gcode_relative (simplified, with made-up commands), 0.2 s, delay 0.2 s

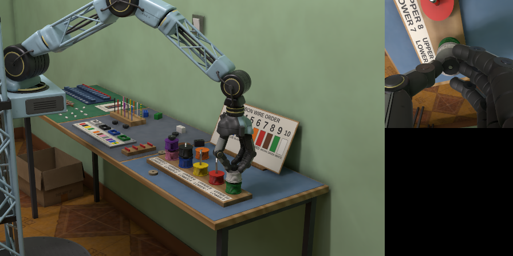R 587 -636 119, 1 0 -100, 99 -16 1, 22, tips 0 -21 175, 30 13 176, 0 25 179, -30 13 176. Base. Camera -384 -2140 821, 45 84 -31, 88 -47 1

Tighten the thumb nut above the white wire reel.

G91 G1 X-0.1 Y1.6 Z0.0 A0.2 B0.1 C-20.4 S7.4
M100 (index) 0.0 0.9 -0.1
